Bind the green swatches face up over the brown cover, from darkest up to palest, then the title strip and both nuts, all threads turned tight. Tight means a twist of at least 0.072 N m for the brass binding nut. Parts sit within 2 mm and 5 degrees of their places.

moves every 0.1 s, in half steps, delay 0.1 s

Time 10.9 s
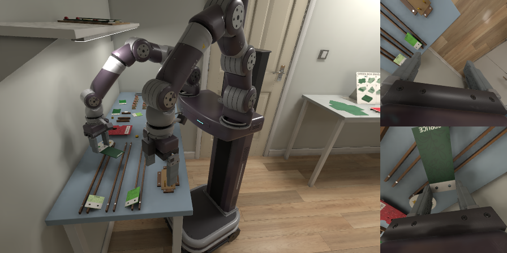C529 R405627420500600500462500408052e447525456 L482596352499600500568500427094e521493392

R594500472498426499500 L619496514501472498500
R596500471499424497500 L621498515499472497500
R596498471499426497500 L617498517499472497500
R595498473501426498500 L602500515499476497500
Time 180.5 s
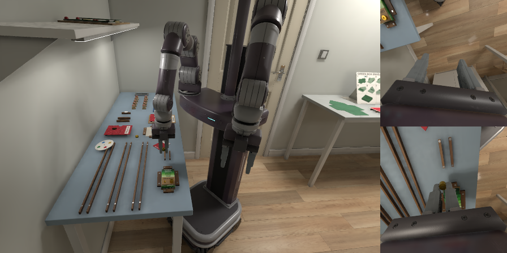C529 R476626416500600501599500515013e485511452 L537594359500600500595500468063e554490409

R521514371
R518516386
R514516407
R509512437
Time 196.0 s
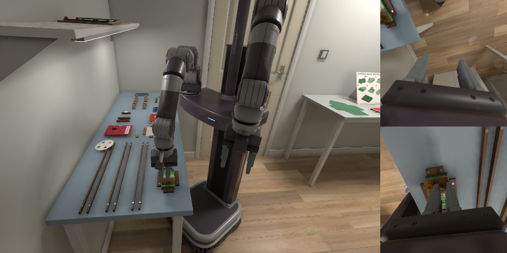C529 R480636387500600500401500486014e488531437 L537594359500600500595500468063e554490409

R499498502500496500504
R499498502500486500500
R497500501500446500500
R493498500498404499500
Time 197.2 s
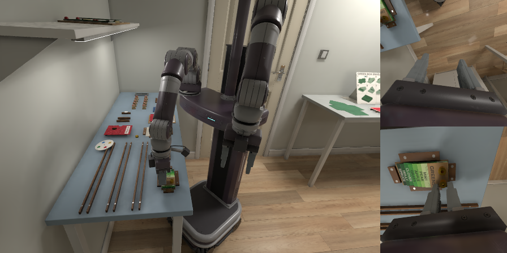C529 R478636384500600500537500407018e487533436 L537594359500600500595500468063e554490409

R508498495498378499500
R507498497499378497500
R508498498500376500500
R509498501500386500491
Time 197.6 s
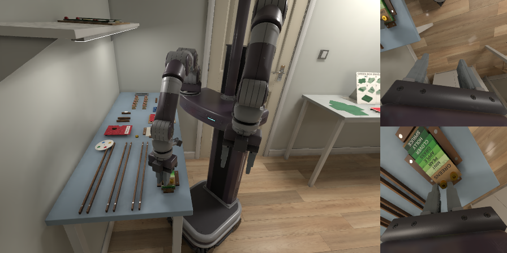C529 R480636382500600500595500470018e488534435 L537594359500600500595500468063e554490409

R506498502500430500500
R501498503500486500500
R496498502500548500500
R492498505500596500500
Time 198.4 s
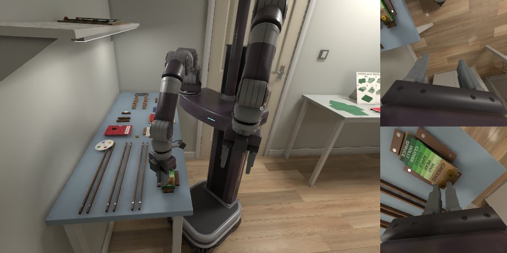C529 R479636383500600500578500437014e488534435 L537594359500600500595500468063e554490409

R497498512502622501500
R499498513500622500500
R500498512500622500500
R502498511501622503500
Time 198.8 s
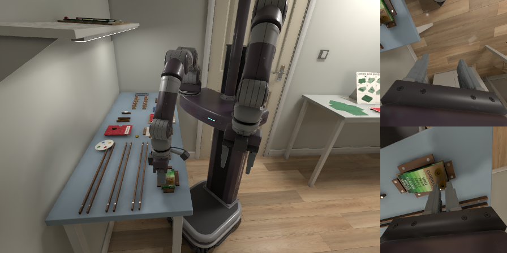C529 R478636385500600500490500400014e487533436 L537594359500600500595500468063e554490409

R505498510501624503500
R506498509500622500500
R507498507500622500500
R507498507500614500500
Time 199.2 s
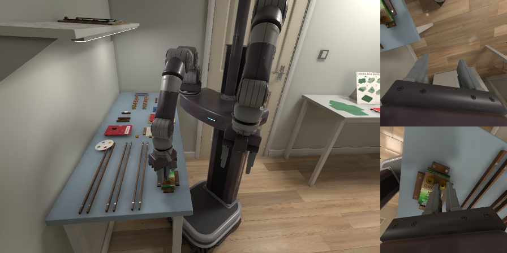C529 R479636386500600500423500436014e488532437 L537594359500600500595500468063e554490409

R504498505499574502500
R502498504500530500500
hold
R499498502500500500492
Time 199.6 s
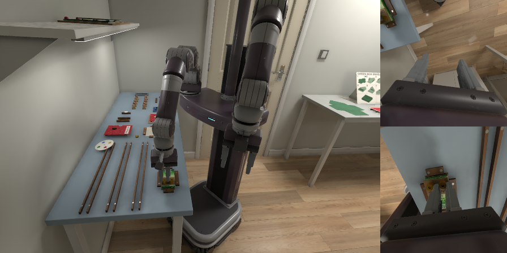C529 R480636387500600500401501486014e488531437 L537594359500600500595500468063e554490409

R499498502500498500510
R499498502499496502504
R499498502499486502500
R497498501500446500500
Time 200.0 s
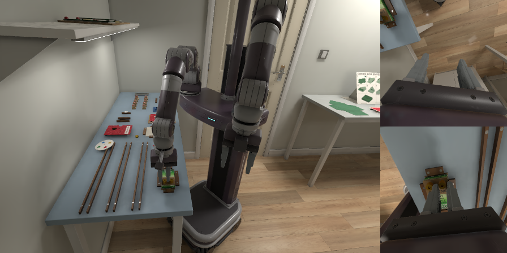C529 R480636387500600500401500484018e488531437 L537594359500600500595500468063e554490409

R493498500500404500500
R492498497500382500500
R493498496501378498500
R494498494499378497500
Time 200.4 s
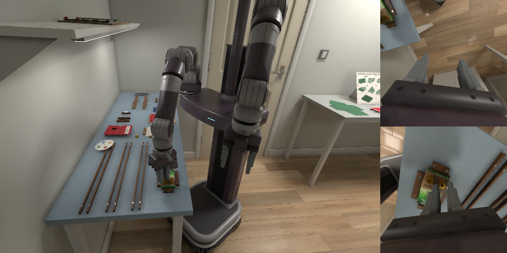C529 R479636386499600500426500433018e488531437 L537594359500600500595500468063e554490409

R497498493498378499500
R500498493498378499500
R502498494500376500500
R502498494500378500500
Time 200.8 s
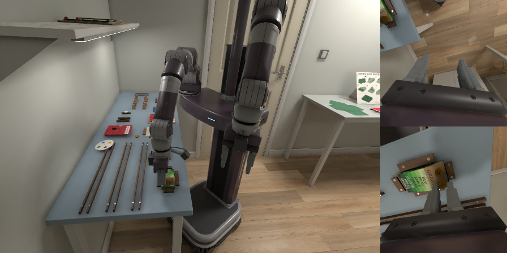C529 R478636384500600500505500400018e487533436 L537594359500600500595500468063e554490409

R504498493499378497500
R508498495499376497500
R508498498500378500500
R510498499500378500500
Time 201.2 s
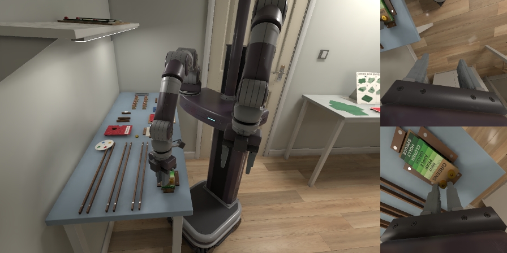C529 R479636382500600500587500450018e488534435 L537594359500600500595500468063e554490409

R509498501498386499491
R504498500498430499500
R501498503500486500500
R495498504500550500500
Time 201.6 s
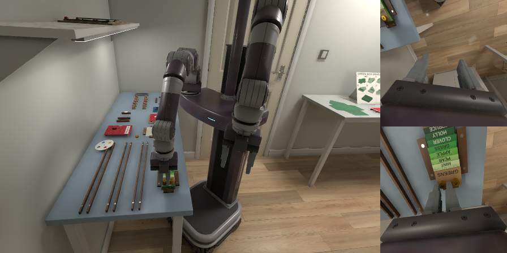C529 R481636382500600500599500511014e489534435 L537594359500600500595500468063e554490409

R491498504500596500500
R490498505502618501494
R491498506501622503500
R492498509501622503500
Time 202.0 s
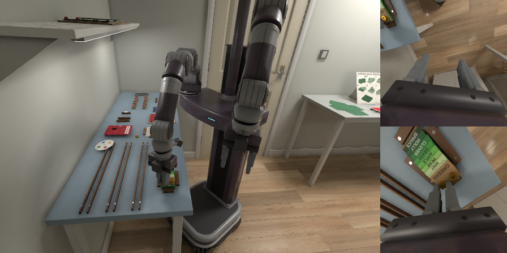C529 R479636383500600500584500446014e488534435 L537594359500600500595500468063e554490409

R494498510499622502500
R495498511499622502500
R499498513502622501500
R501498513502624501500
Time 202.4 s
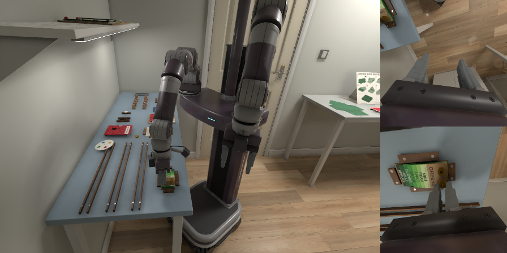C529 R478636384500600500523500403013e487533436 L537594359500600500595500468063e554490409

R504498512502622501500
R505498510499622502500
R506498509499622502500
R507498507500622500500
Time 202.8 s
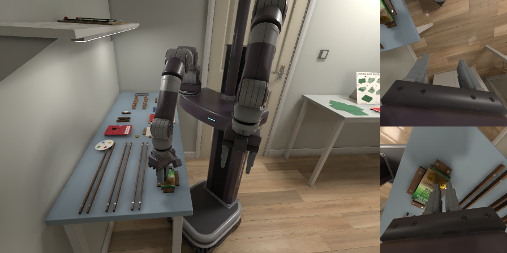C529 R479636386500600500431500428013e487532436 L537594359500600500595500468063e554490409

R508498505500614500500
R505498503500574500500
R501498503500530500500
R499498502
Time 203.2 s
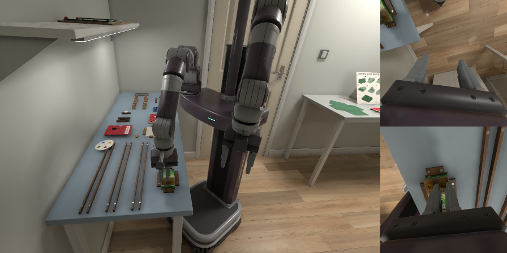C529 R480636387500600500401500485013e488531437 L537594359500600500595500468063e554490409

hold
R499498502499498502510
R499498502499496502504
R499498502500486500500
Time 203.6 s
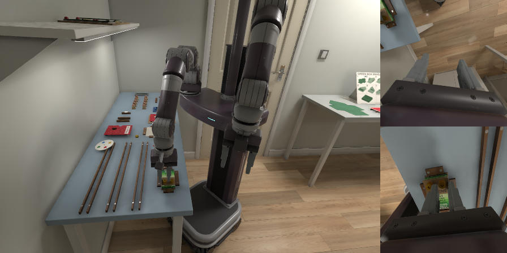C529 R480636387500600500401500485021e488531437 L537594359500600500595500468063e554490409

R496498502500446500500
R493498500500404500500
R492498497500382500500
R493498496499378497500
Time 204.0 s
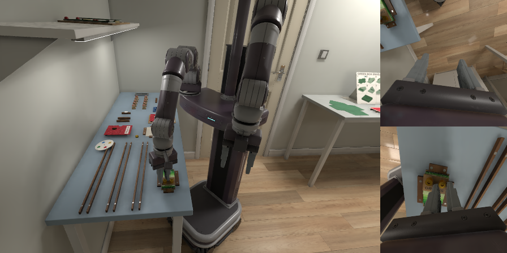C529 R479636386500600500419500442017e488531437 L537594359500600500595500468063e554490409

R494498494499378497500
R497498493498378499500
R500498493498376499500
R500498493500376500500
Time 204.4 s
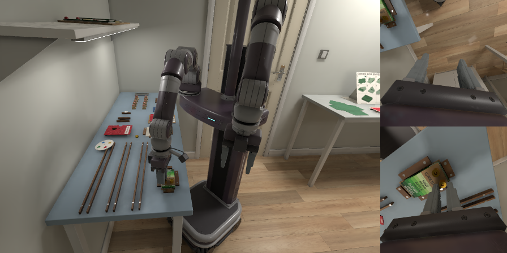C529 R478636385500600500494500400017e487532436 L537594359500600500595500468063e554490409

R503498492500378500500
R506498494498378499500
R507498497499378497500
R508498498500378500500
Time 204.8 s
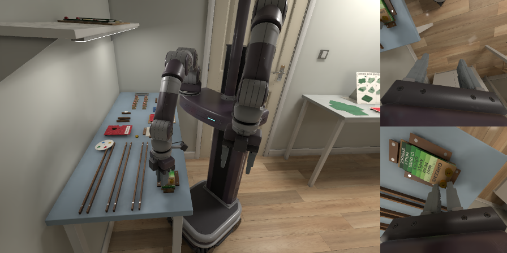C529 R479636383500600500573500432017e488534435 L537594359500600500595500468063e554490409

R510498499500378500500
R510498499498386499500
R504498500498426499500
hold
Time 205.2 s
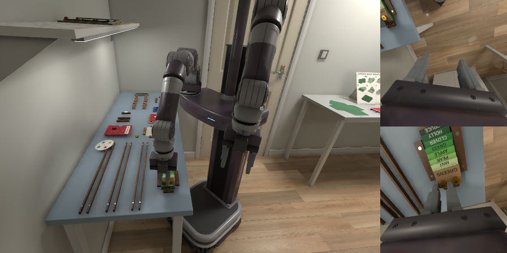C529 R481636382500600500600500508017e489534435 L537594359500600500595500468063e554490409

R500498504500496500500
hold
R501498503
R501498503500502500491
R501500503500504500500
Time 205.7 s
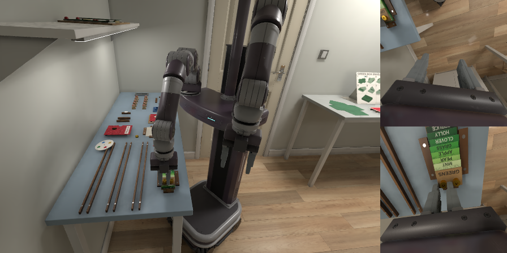C529 R481636382500600500599500513017e489534435 L537594359500600500595500468063e554490409

R499500502500514500500
R496500502502550501500
R493500503502586501500
R492500505499606502500
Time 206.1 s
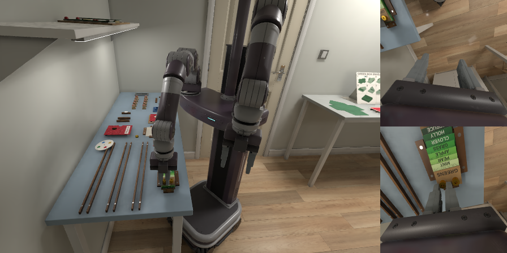C529 R481636382500600500600500498013e489534435 L537594359500600500595500468063e554490409

R491500506499610502500
R493500507499610502500
R495500508500606500500
R502498501500486500500
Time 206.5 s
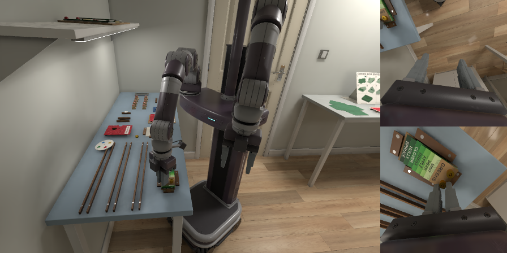C529 R479636383500600500576500435013e488534435 L537594359500600500595500468063e554490409

hold
hold
hold
hold
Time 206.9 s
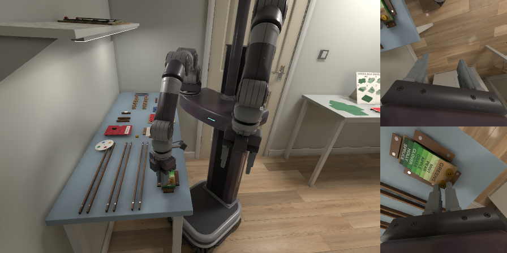C529 R479636383500600500574500432013e488534435 L537594359500600500595500468063e554490409

R497500505498530499500
R496500507497562501500
R496500510499576502500
R498500511502572501500
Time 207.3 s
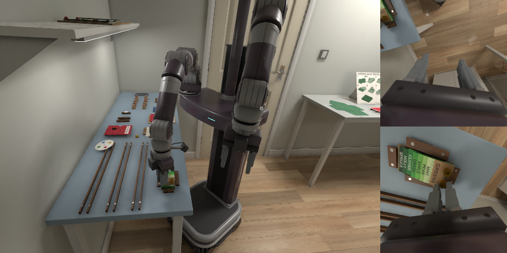C529 R479636383500600499552499415014e487534436 L537594359500600500595500468063e554490409

R498500506500546500500
R500500504500518500500
hold
hold
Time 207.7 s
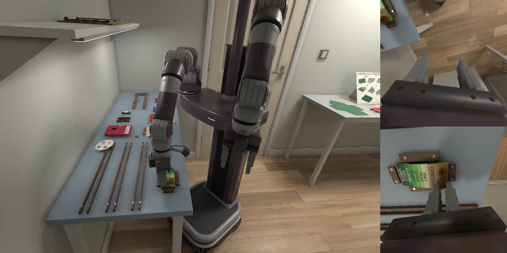C529 R478636384500600499527500404014e487533436 L537594359500600500595500468063e554490409

R498500503500500500510
R498500503500500500504
hold
hold
